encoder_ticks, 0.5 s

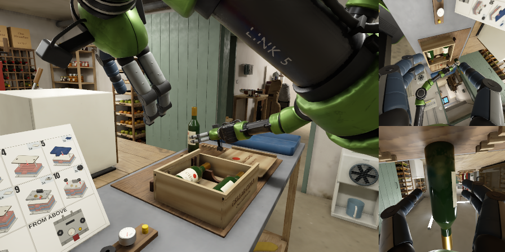R joints 40 10 60 -97 -31 4, 541 -653 95, 82 -48 -32, 50 86 0, 78, tips 0 -48 146, 12 47 147, -12 47 147. L joints 8 24 101 60 -85 161, 615 116 371, -3 -60 -80, 76 -53 38, 70, tips 0 44 145, 12 -43 147, -12 -43 147. Torso joints 805. Base. Camera 509 452 408, 7 -97 -23, -100 -7 2
2506,2160,2725,945,1697,2097,78,0,-48,146,12,47,147,-12,47,147,2139,2319,3196,2727,1076,3878,70,0,44,145,12,-43,147,-12,-43,147,805,0,0,2048

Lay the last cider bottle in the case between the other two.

2501,2201,2658,908,1690,2143,61,0,-39,146,12,38,147,-12,38,147,2139,2319,3197,2727,1076,3878,70,0,43,146,12,-44,147,-12,-44,147,805,0,0,2048
